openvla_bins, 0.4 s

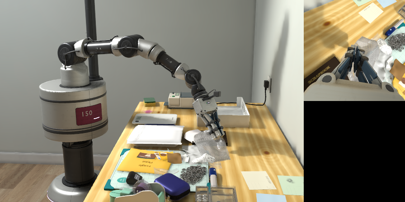R 269 133 1620, 35 88 -31, -84 16 -51, 4. Camera 633, -2 -97 -26

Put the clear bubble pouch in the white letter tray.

128 93 126 128 128 128 12
